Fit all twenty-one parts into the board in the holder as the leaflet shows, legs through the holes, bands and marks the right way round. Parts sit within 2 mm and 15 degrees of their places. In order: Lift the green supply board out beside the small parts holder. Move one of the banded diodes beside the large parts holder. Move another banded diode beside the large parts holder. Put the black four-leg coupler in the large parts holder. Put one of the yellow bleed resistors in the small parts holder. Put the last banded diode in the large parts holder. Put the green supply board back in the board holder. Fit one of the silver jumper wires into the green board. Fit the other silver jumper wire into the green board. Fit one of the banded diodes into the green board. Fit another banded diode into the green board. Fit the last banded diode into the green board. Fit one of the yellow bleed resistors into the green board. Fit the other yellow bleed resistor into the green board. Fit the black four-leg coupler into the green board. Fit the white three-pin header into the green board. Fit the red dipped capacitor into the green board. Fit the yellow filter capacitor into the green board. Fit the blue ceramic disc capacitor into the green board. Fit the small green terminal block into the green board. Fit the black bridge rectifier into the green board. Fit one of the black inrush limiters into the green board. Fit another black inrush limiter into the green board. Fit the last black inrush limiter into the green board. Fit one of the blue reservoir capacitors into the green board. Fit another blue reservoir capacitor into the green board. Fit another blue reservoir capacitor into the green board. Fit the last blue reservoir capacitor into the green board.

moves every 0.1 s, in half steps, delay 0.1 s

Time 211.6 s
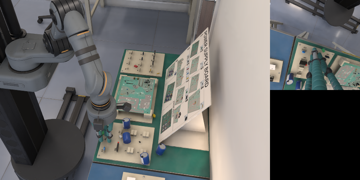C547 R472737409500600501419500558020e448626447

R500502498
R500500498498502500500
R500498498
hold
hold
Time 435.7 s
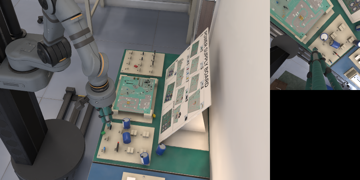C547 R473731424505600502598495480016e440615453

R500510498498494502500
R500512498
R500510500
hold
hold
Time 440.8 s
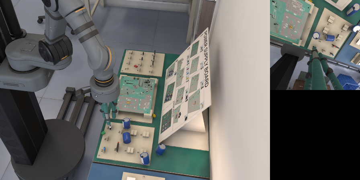C547 R476725424501600500582499443026e441615456

R506500499500536500500
R508500499500536500500
R508502499500534502500
R506504497500532502500
R506504499500530500500
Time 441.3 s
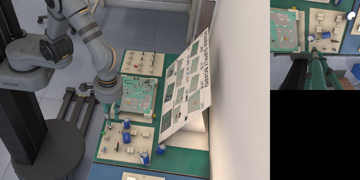C547 R478726423499600500559501419026e444616456

R504506501500528500500
R504508499500524500500
R504510497500520500500
R502514500500516500500
R500522502
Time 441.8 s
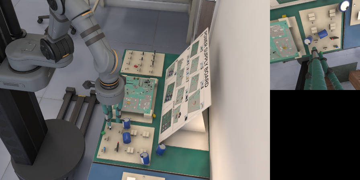C547 R479728423499600501538501407026e446617455

R500530502
R500526500500500500500
R500518500
R500508498
hold
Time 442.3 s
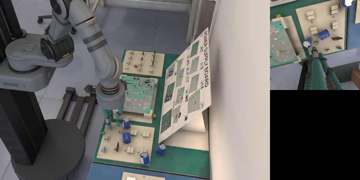C547 R479734423499600501536501407026e449619453

hold
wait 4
R500504500
R498508498
R498510498
R500508498
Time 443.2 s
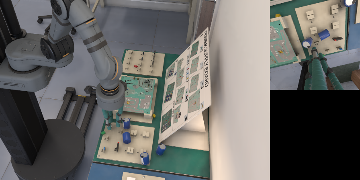C547 R478735423499600501536501407026e449620452

hold
hold
R500500502498500500485
hold
hold
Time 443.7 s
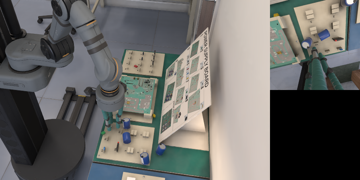C547 R478736423499600500536501407025e449620452

hold
hold
hold
R500500500500500500494
hold
hold
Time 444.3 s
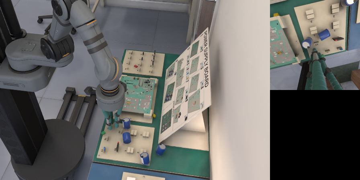C547 R478736423499600500536500407015e449620452

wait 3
R502498500
R502496500
R502494498
R500494498
R500494500
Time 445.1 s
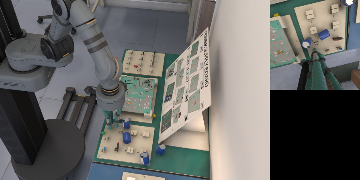C547 R478735423499600500536501407015e449620452

R500492502
R500484502
R502474502
R510466511
R520464526
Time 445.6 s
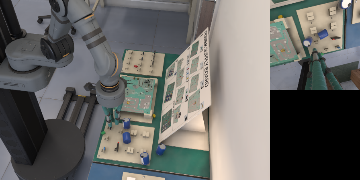C547 R479730423499600500536500407015e447618454

R535474546
R547488562
R559498575
R563500580
R564500582
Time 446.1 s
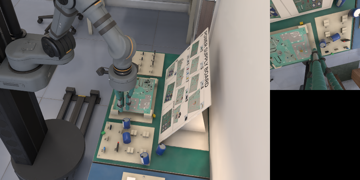C547 R491726439498600500536500407015e450617464

R564500582
R564502582
R563502580
R558500573
R554500567502500498500
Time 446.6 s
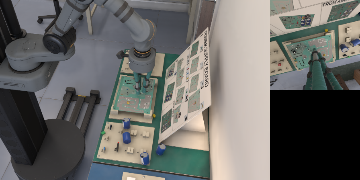C547 R507726462498600499536500407015e460620476

R547502560
R542502555
R539504545
R531508538
R522516527
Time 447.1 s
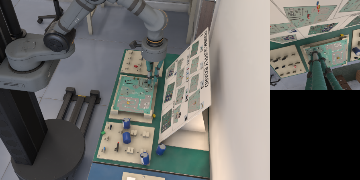C547 R519727478498600500536500407015e467625484

R512522516
R505522507
R500516500
R500508498
hold
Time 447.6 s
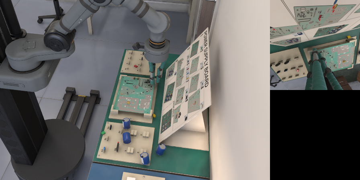C547 R521732481499600500536500407015e471628486

hold
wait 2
R500502500500500502500
R500504500499500504500
R500504500
R500504500
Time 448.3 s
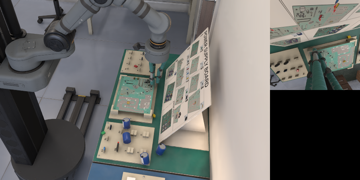C547 R521732481497600500536501407015e472629486

hold
hold
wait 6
R500502500
hold
R500502500
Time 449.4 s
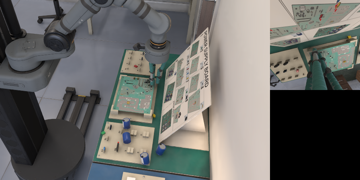C547 R521733481497600499536501407015e472629486

R500502500
hold
R500502500
R500504500
hold
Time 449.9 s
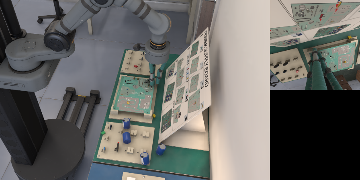C547 R521734481497600499536501407015e473629486

hold
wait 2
R500500500500500500510
R500500500500500500504
hold
hold
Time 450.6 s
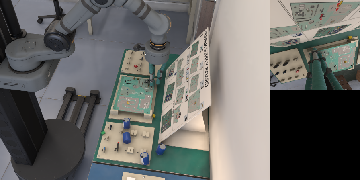C547 R521734481497600499536501407019e473629486

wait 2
R500498500
R500496500
R500492500
R500488500
R499484504500498500500
R495480511500496500500
